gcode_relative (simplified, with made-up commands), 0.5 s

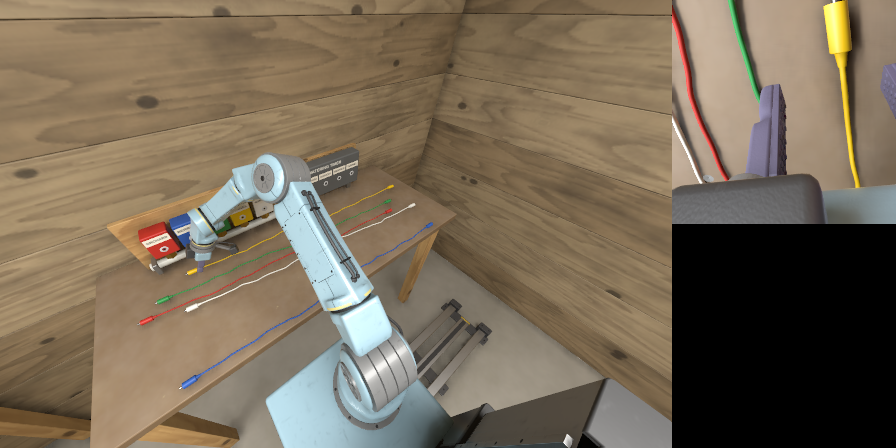R 620 236 51, 3 44 -90, 100 -7 0, 54. Base. Camera 5 135 665, 58 -43 -69, -60 -80 0

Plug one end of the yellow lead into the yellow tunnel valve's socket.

G91 G1 X1.6 Y18.2 Z-34.1 A0.1 B0.1 C1.2 S53.7
